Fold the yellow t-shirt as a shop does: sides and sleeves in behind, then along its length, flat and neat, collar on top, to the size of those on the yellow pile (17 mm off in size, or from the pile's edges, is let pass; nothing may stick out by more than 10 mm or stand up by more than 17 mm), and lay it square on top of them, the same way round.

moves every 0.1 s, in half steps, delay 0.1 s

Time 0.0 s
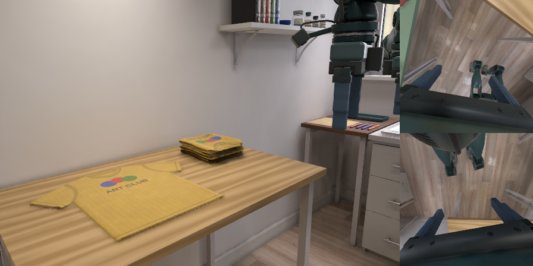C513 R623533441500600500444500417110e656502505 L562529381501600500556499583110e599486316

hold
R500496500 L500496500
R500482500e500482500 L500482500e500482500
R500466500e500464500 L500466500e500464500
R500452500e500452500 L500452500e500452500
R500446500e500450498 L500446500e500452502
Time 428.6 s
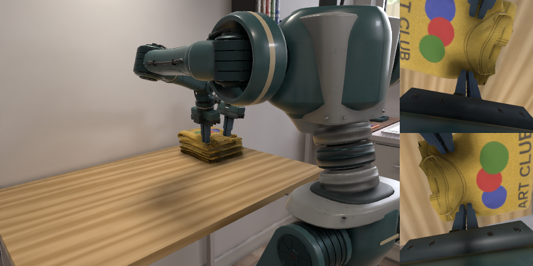C513 R525576556484599500434489574005e605514535 L504579533502599516566511426005e467502462

R509504492 L507504493
R506502491 L507504493
R506504491 L507504493
R508504490 L507504493
R508502490 L507504493
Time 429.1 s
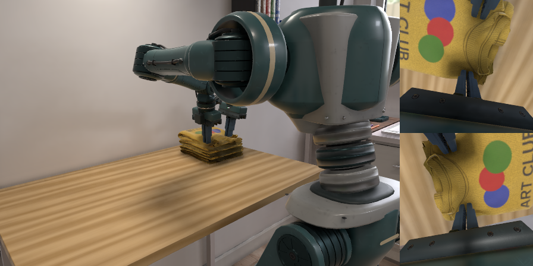C513 R527577554484599501434489574005e608514536 L505579532502599516566511426005e466502462

R509504492 L507502493
R507504493 L506504491
R506502491 L506504491
R506502491 L507504493
R507504493 L505504493
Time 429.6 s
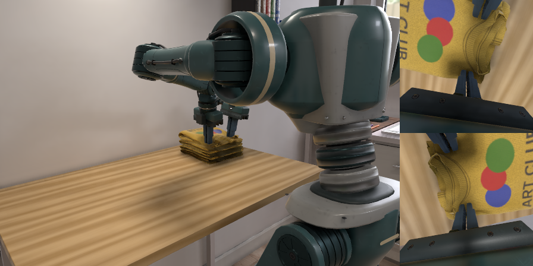C513 R528577552484599501434489574005e610514536 L507579530502599516566511426005e466501462

R505504495
L503504495
hold
hold
hold
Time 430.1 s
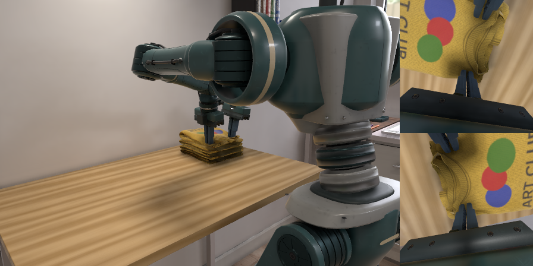C513 R529577552484599501434489574005e611514536 L507579530502599516566511426005e466501462

R502498498 L502498498
R502494498 L502494498
R500486500 L502488500
R500480500 L500482500
R500476500 L500476500
R500474500 L498474498
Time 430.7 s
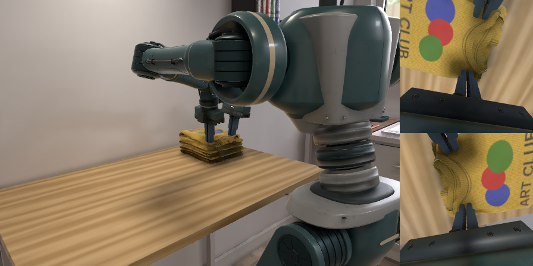C513 R529574551485599500434490574005e611512536 L507576530502599516566511426005e465500461

R498472502 L495474497
R500472502 L493474493
R500472502 L490474490
R500472502 L485472486
R500472502 L481474483
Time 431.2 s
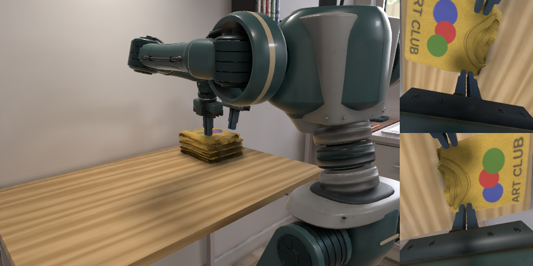C513 R529567552484599500434489574005e612509537 L506569528502599516566511426005e462496458

R502474502 L481474483
R502478502 L483480485
R502482500 L488486488
L495494493
R500498500
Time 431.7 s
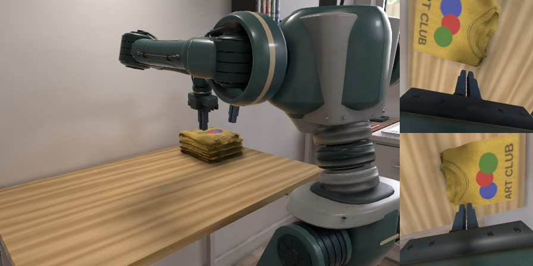C513 R530561552484599500434489574005e612507537 L502564524502599516566511426005e459494454

hold
hold
R495500505 L500500502500500500526
R488502512502500502500 L502502502e505494505
R482502522505500503500 L506506501
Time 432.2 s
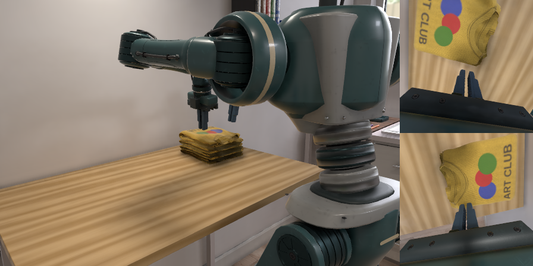C513 R529561553484599501434489574005e611507537 L502564524502599516566511426017e459493455

R477504529505500505500 L508506501502500502500
R472504534505500507500 L511510502
R468504536507500507500 L513510502503500504500
R466506537507500507500 L513512502503500504500
R468508536507500507500 L511510502
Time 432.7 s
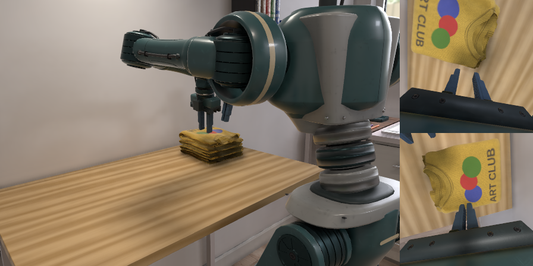C513 R521562562479598506435482574005e605508536 L504566525500598518566513426031e461493456

R470508534507500507500 L509512504502500502500
R470508534508500509500 L509514504505500503500
R471510532508500509500 L509514502
R473510529507500507500 L509514502502500502500
R475510529507500505500 L507514505502500502500
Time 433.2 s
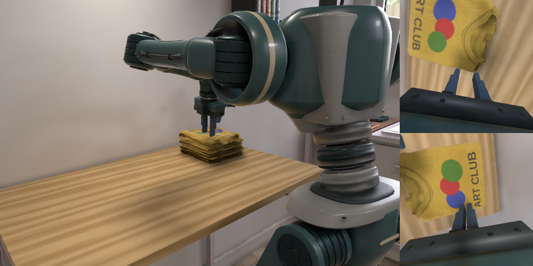C513 R514564570473596511436473572005e598509535 L507569526498598520566516426031e462495458

R475512529507500505500 L507516505502500502500
R476516527507500505500 L505516505502500502500
R476516525507500505500 L507516503502500502500
R480516522505500505500 L507514503502500502500
R485514519505502505500 L507514503502500502500
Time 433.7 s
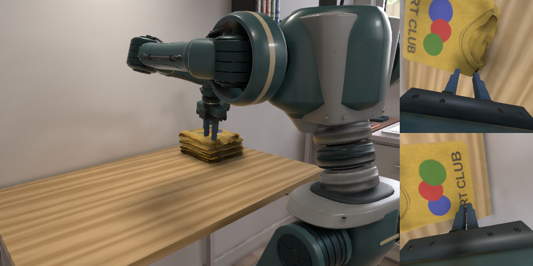C513 R508568577469594516437467570005e591512532 L508573527497597522565519427031e464497460

R488512514 L503512504
R492508510502500502500 L500508502
hold
L500500500500500502500
R500500500
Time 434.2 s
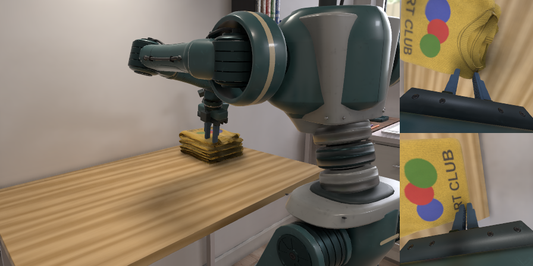C513 R506570579468593518438465570005e589513531 L509575527496597523565520427031e464498460

hold
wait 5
R500504500 L498504498
R500508500500500502500 L500506498
R500512500 L500510498
R500512502 L500512498
